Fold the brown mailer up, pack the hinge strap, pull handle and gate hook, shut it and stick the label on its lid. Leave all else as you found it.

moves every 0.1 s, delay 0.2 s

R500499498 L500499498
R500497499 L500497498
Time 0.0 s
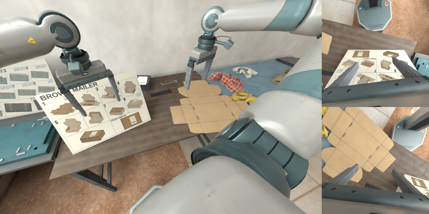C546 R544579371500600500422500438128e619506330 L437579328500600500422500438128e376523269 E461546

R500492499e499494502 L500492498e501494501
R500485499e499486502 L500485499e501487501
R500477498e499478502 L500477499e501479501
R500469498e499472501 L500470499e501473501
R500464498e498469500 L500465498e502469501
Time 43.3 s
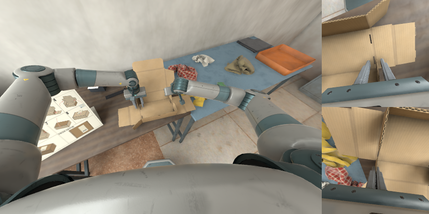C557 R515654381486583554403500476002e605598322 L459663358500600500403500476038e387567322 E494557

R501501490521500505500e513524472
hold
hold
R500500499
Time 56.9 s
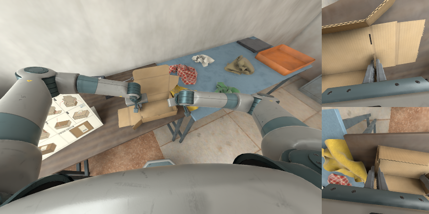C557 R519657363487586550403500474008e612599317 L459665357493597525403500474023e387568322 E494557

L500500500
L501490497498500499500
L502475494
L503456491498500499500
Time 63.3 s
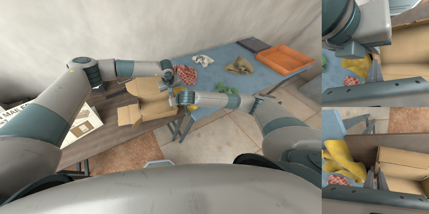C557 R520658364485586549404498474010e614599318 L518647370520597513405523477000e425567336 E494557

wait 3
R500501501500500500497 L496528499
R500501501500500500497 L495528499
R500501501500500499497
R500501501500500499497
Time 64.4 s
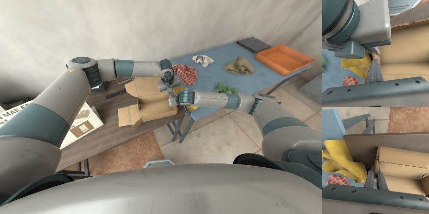C557 R520658364485586549403498474009e614599318 L518647370521597513405523477000e425567336 E494557

R502502502500500499500
R503503502499500498500
hold
hold
L496528499
hold
hold
R501501501500500500500
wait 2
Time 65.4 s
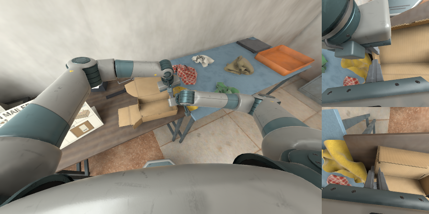C557 R520658364486586549403499474009e613599318 L518647370521597514406523477000e425567336 E494557

hold
R500501501500500500500
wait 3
R501501501500500500510 L498517500500500503500
L500507500500501503500
L501498501
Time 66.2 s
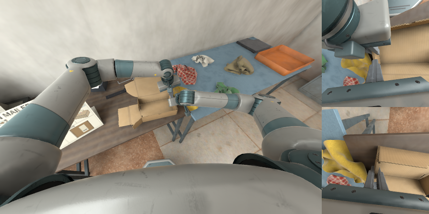C557 R520658364485586549403498474009e613599318 L518647370521597514406523477000e425567336 E494557

L501492501
L500490500
R499498498
hold
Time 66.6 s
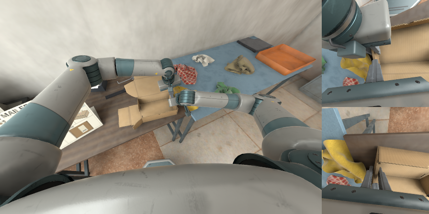C557 R520658363485586549403498474019e613599315 L518646369519597512405521478000e425565334 E494557

hold
hold
hold
R499500499
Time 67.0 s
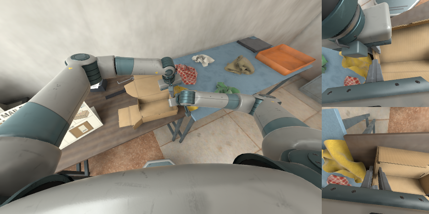C557 R520658363485586549403498474019e613599316 L518644368518597513405521478000e425564335 E494557

hold
R499499498500500499500
R498499497500500498500 L498500498
R498499497
R499499497
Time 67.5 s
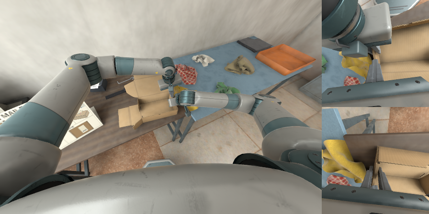C557 R520658362485586549403498474019e613599316 L518644368518597513405521478000e425564335 E494557

R499499498500500499500
L499500499
hold
hold
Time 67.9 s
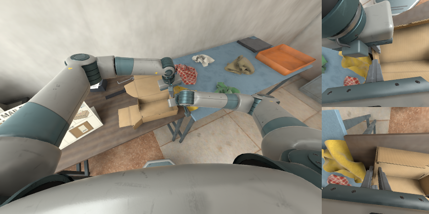C557 R520658362487586549403500474019e612599316 L518644368518597513405521478000e425564335 E494557

L487490489500500501500
R499500499 L475482479499500502500
R500505499499500500500 L463481465497499504500
R500510499 L456487455495499506500
R501511499 L453494448494499507500
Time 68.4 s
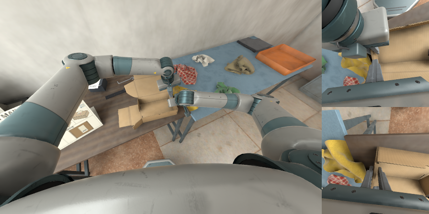C557 R520658362487586549403500474019e612599316 L515642366517598513405520478000e422562334 E494557

R501507500500500500489 L452497445493499508500
L452499443493498509500
L452499443493498509500
L452500443494499508500
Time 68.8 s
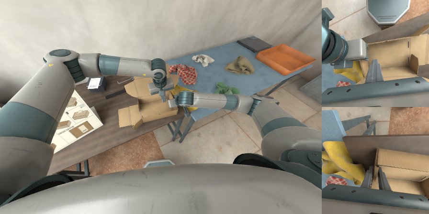C557 R520661362487587548403500474013e612600316 L501639352511599508404513476000e411559333 E494557

L452500444494499507500
R500500499500500499497 L452501444
R500500499500500499505 L453505446
L457518452
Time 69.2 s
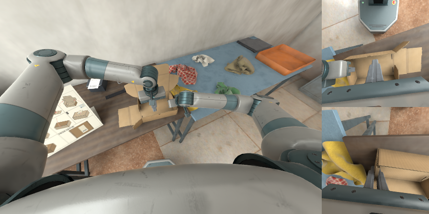C557 R520661362487587548404500474009e613600316 L486639334503600503403503474000e401557330 E494557

L462532459e468521481
L470545469
L475552479
L475548490
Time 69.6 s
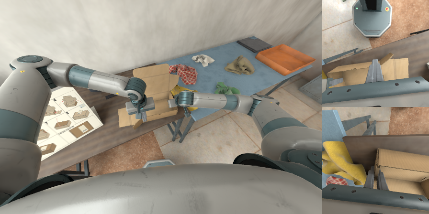C557 R520661362487587548404500474009e613600316 L473643319501600501404501474000e390560324 E494557

L472540501
L468527514
L468517525
L473510534
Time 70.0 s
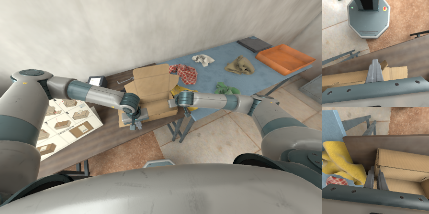C557 R520661362487587548404500474009e613600316 L464659315500600500404500474000e382570318 E494557

L482504539
L496500542
L508499543e518492514
L521498539
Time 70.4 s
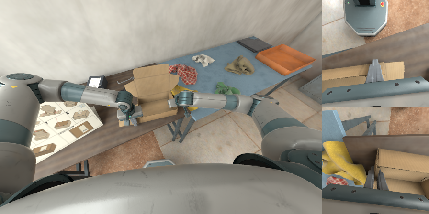C557 R520661362487587548403500474009e613600316 L456663324500600500404500474000e376569314 E494557

L531498533
L538498522
L542499511
L542499498
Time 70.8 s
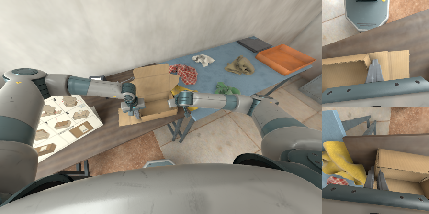C557 R520661362488587548403500475009e612600316 L460663337500600500404500474000e382567319 E494557

L539500488
L531499483
R499500499 L522499482
L513499486
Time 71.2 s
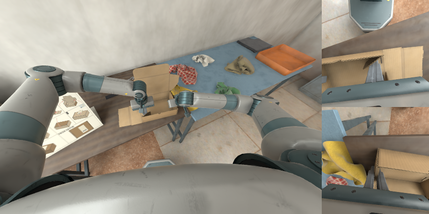C557 R520661362487587548404500474009e612600316 L473663338500600500404500473000e393569324 E494557

L504500493
L491500506
L476500517
L461499518
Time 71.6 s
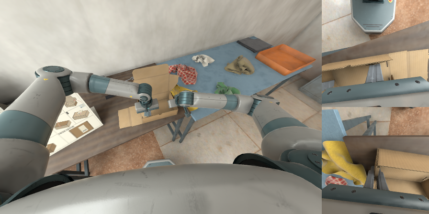C557 R520661362486587548404500472009e613600316 L478663334500600500404500474000e398570326 E494557

L451499511
L444497502
L441495496e452487474
L439494493e451485471
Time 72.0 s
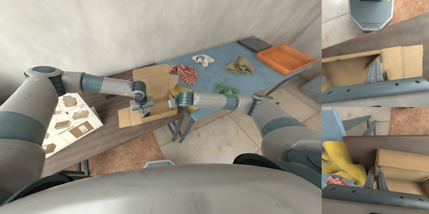C557 R520661362487587548404500473009e612600316 L469663339500600500404500474000e390569323 E494557

L439495492
L439498491
L439499492
L439501492
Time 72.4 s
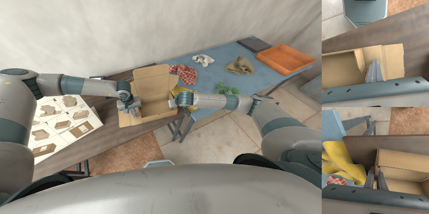C557 R520661362487587548404500473009e612600316 L450662338500600500404500474000e374565314 E494557

L440502493
L446503494
L454503495
L469502497
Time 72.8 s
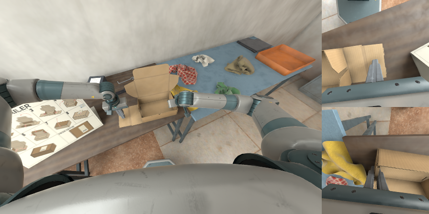C557 R520661362487587548404500474009e613600316 L431662336501600500404501474000e360562302 E494557

L483501498
hold
hold
hold
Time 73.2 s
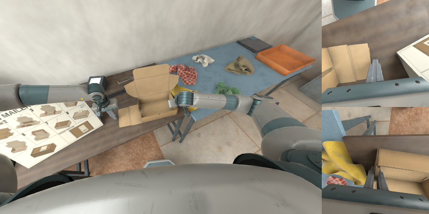C557 R520661362487587548404500474009e613600316 L420663335501600500404501474000e353561294 E494557

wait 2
L502498499e503498504
L502498500e504498505
Le503498504
hold
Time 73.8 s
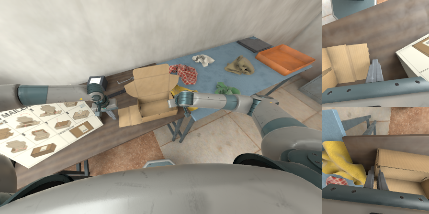C557 R520661362487587548404500474009e613600316 L419663335500600500404500474000e353561294 E494557

hold
L503506500
L505511501
L507512501
L508507501
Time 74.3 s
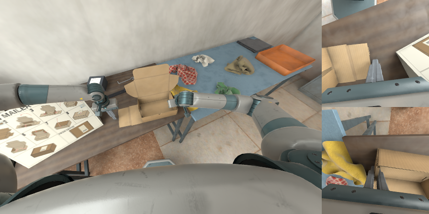C557 R520661362487587548404500474009e613600316 L419664335500600500404500474000e354560294 E494557

L507503501
L508500501
L507493501
L507485501
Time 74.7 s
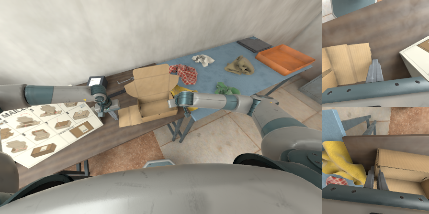C557 R520661362487587548404500474009e613600316 L421666336500600500404500474000e355562296 E494557

L509475502
L514467503
L521463504
L528463506
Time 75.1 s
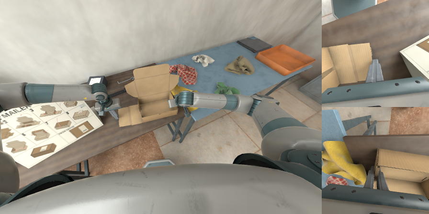C557 R521661362487587548404501474009e613600316 L423663336499600500404499473000e356561297 E494557

L535468508e520485524
L539477509
L535495508503500495500
L527514506505500490500
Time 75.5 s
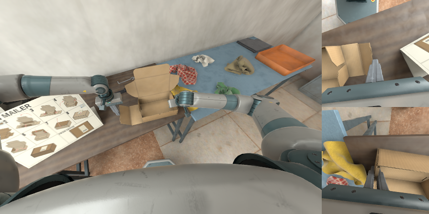C557 R521661363488587548403501474009e613600316 L429652338499600500404499473000e359556301 E494557

L516527504507500487500
L509534501507501486500
L504531500506501489500
L504520500505501494500
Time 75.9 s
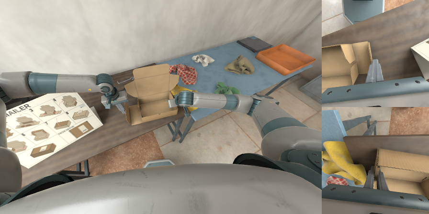C557 R520661362487587548404500474009e612600316 L438653340506600503404507474000e361558303 E494557

L506498501505500500500
L511481502505500504513
L517467503505500509500
L524457505507500511524e525477531
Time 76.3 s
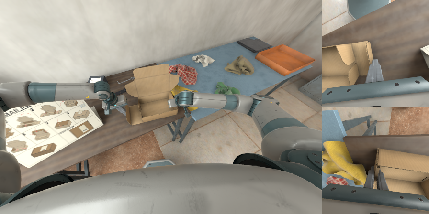C557 R521661363488587548403501474009e613600316 L439659341515598509405517475000e358563300 E494557

L529458507507499512500
L530464507505498513514
L532473508505499510500
L534481508505500507511
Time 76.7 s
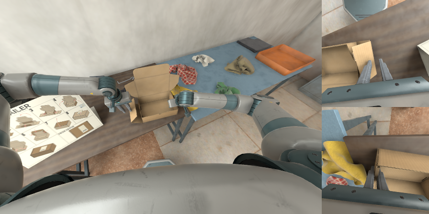C557 R521661362487587548404501473009e613600316 L444649342504599514404507475029e364557307 E494557

L533489508506500504500
L531495507507500502507
L527499506507500502500
L524502505508500502506
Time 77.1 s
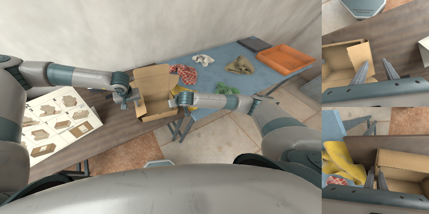C557 R520661362487587548404501474009e612600316 L454642345495598520403500474053e377554318 E494557

L519505504509500502500
L515508503509500502500
L510513502510500502500
L506517501510500502500
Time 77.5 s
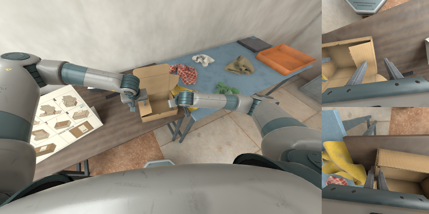C557 R520661362487587548404501474009e612600316 L462642347492596528404500474066e386556323 E494557

L503515499508500502500
L501509499505500501503
hold
hold
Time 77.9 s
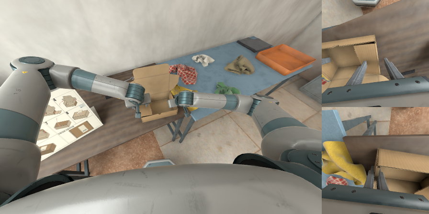C557 R520661362487587548404500474009e612600316 L465647347490592538404500474066e390561325 E494557

hold
hold
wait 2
L501511500506500502481
L503522501510501503466
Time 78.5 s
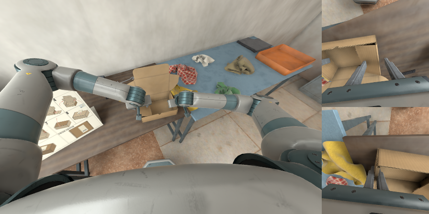C557 R520661362487587548404500474009e612600316 L465648347490591539404501473069e391562325 E494557

L501529500510501503500
L498528499507500502483
L493523498503500501500e501513497
L494521497501500500490e497511496
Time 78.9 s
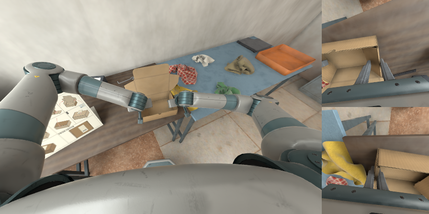C557 R520661362487587548403500474009e612600316 L465653348488588546403500474035e394567325 E494557

L493518497499500499489e495506496
L495514498499500499500e495507496
hold
hold
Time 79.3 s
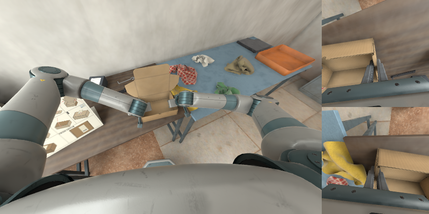C557 R520661363488587548403501474009e612600316 L463657348486586549403500474011e393570325 E494557

L498504499500500500497
hold
hold
hold
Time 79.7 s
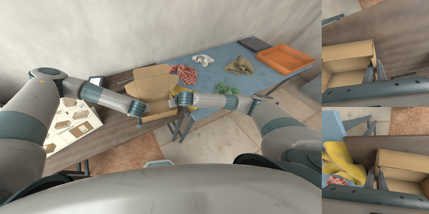C557 R520661362487587548403500474009e612600316 L462659347487586549404500474009e392571324 E494557

hold
hold
L499503499500500500504
R499500499500500500519
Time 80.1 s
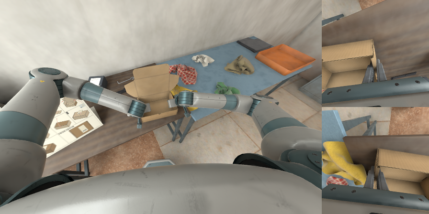C557 R520661362487587548403500474009e612600316 L462659347487586549404500474009e392571324 E494557

hold
L499500499500500500495
hold
hold
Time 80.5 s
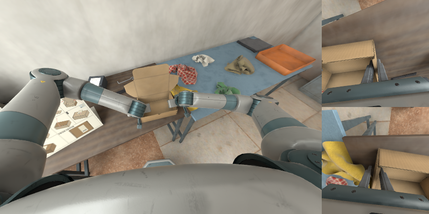C557 R520661362487587548403500474028e612600316 L462660347487586548404500474013e393571324 E494557

hold
hold
hold
L500499499500500500504
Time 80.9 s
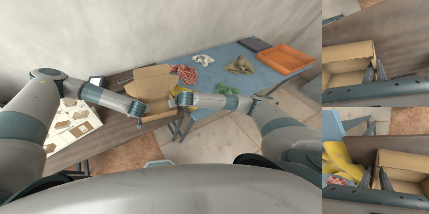C557 R520661362487587548403500474028e612600316 L462660347487587548404500474009e392571324 E494557

hold
R501490495 L500499499500500500496
R503473487
R504454480499500500500
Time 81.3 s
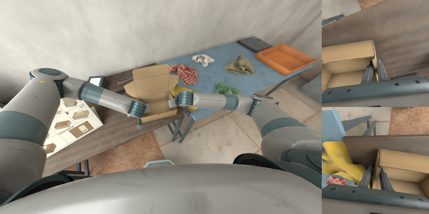C557 R520661362487587548403500474028e612600316 L462660347487587548404500474013e393571324 E494557

R504442474498500500500
R492445476494499501500e493477519
R470459482490499502500e473483529
R448474490485498503496
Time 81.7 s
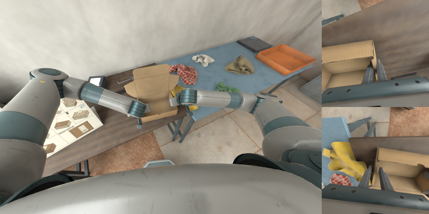C557 R521650357487587547403500474028e614597317 L462660347487587548404500474010e392571324 E494557

R433486496482498503500
R427492499481497503487
R425495500481497503500
R425496500482497503489
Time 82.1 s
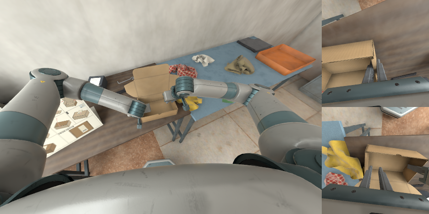C557 R509640353484592535404494473024e603592327 L462660347487587548404500474010e392571324 E494557

R425497500482498504500
R427500500484498504500e432499515
R430506500488499503500
R439512499492499502500
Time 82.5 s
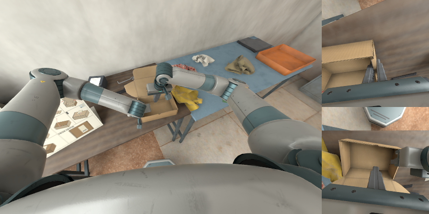C557 R486639354481597515405485472000e581593335 L462660347487587548404500474009e393571324 E494557

R451517498
R467519497
R482518498
R493517499
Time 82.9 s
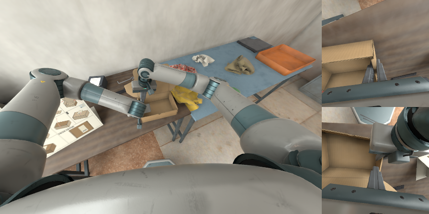C557 R465642354478598503406480473000e562594337 L462660347487587548403500474009e393571323 E494557

R499517499
R500520499
R500524499
R500525499
